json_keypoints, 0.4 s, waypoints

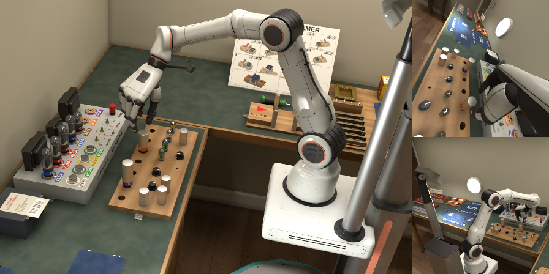R 634 -89 130, 3 1 -100, 44 90 2, 28, tips 21 32 177, 22 101 178, 9 62 105, -14 57 94, -30 56 84. Base. Camera 232 1339 1152, 10 -81 -58, -98 -19 9
{"arm": {"points": [631.1, -89.8, 249.8, 623.9, -110.0, 129.4, 644.5, -67.2, 130.3], "thumb": [21.5, 32.5, 176.6], "index": [21.6, 100.7, 177.8], "middle": [8.9, 61.9, 105.1], "ring": [-14.2, 57.1, 94.0], "little": [-30.2, 55.7, 84.5]}, "base": [0.0, 0.0, 0.000]}

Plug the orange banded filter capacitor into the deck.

{"arm": {"points": [626.5, -90.4, 217.0, 617.5, -110.1, 96.7, 636.5, -67.3, 97.4], "thumb": [21.2, 32.2, 176.3], "index": [21.4, 100.7, 177.8], "middle": [8.8, 62.1, 105.4], "ring": [-14.2, 57.1, 93.6], "little": [-29.3, 55.1, 83.8]}}
